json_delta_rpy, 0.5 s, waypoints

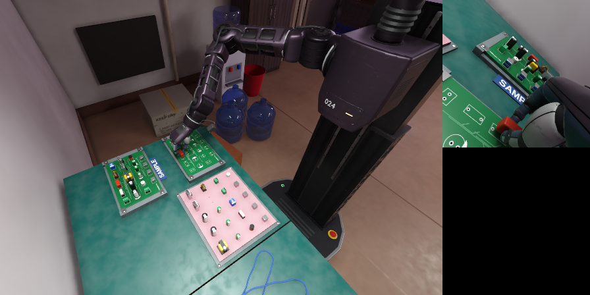R 498 -315 32, 9 0 -100, 100 -2 9, 1, tips 13 30 105, 13 50 105, 5 38 53, -9 35 47, -18 35 43. Base. Camera 682 225 640, -39 -57 -73, -83 56 1

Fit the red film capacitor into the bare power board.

{"arm": {"position": {"x": -0.1, "y": 0.5, "z": -9.2}, "rotation": {"roll": 0.0, "pitch": -0.8, "yaw": -0.4}, "grip": 0.00, "thumb": {"thumb_x": 0.6, "thumb_y": 11.6, "thumb_z": -4.2}, "index": {"index_x": 1.6, "index_y": -10.8, "index_z": -3.7}, "middle": {"middle_x": 0.0, "middle_y": 0.0, "middle_z": -0.1}, "ring": {"ring_x": -0.2, "ring_y": 0.2, "ring_z": -0.2}, "little": {"little_x": 0.4, "little_y": 0.0, "little_z": -0.1}}, "base": {"forward": -0.1, "left": 0.1, "turn_left": 0.0}}
